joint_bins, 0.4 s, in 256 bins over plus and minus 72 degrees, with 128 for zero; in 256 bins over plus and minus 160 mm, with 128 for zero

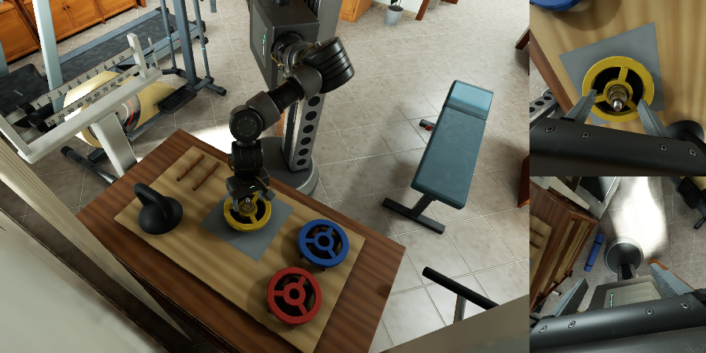R joints 163 1 -105 98 -58 70 -162, 317 11 389, 0 0 -100, 0 -100 0, 110. L joints -8 123 -19 93 -60 31 20, 341 682 107, 0 0 -100, 98 22 0, 73. Torso joints 641. Base. Camera 445 1147 854, -19 -58 -79, -96 26 4

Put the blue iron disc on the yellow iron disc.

128 127 128 127 128 128 128 255 144 130 107 120 125 134 109 169 128 128 128 128
